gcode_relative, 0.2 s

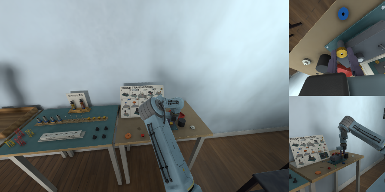R 609 -121 877, 0 0 -100, 44 90 0, 23. Camera 30 175 1489, 86 -10 -51, -11 -99 0

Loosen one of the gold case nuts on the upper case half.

G91 G1 X2.9 Y-0.2 Z-0.5 A0.0 B0.0 C14.6 S0.0
